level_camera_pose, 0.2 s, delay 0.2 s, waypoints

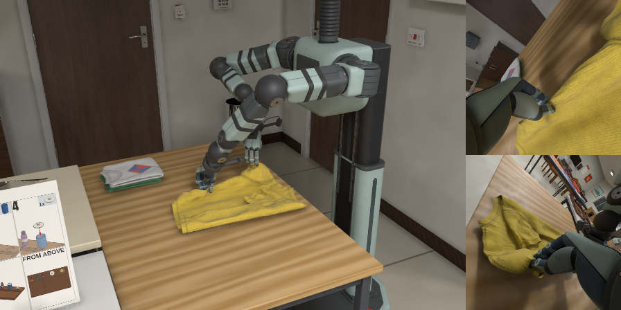R 61 731 1572, 0 100 -1, -23 -1 -97, 0, tips 13 31 105, 18 42 105, 4 41 106, -11 38 102. L -106 789 1491, -1 100 -1, 56 -1 -83, 0, tips 13 -30 105, 18 -43 106, 5 -43 106, -11 -39 102. Base. Camera 832, -1 41 91, 100 3 0
R515683643500600499477499403000t500500500i500500500m500500500r500500500 L473697623499600499556499417000t500500500i500500500m500500500r500500500 B500500500

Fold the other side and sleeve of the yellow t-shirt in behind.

R519680636500600499476499403000t504537479i497477487m500489493 L475694617500600499556500417000t505462478i498523488m500512493r500501500
